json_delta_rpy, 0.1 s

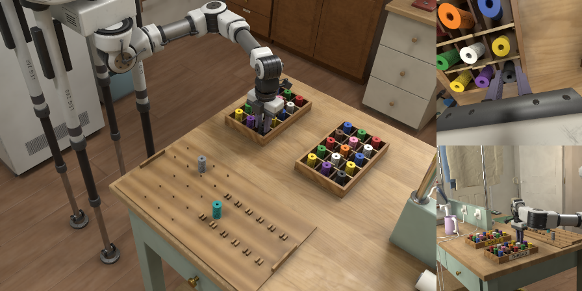R 698 209 954, 0 0 -100, 100 0 0, 25. Base. Camera 1325 -674 1874, -50 53 -69, 73 69 1

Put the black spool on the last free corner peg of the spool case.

{"arm": {"grip": 0.32}}
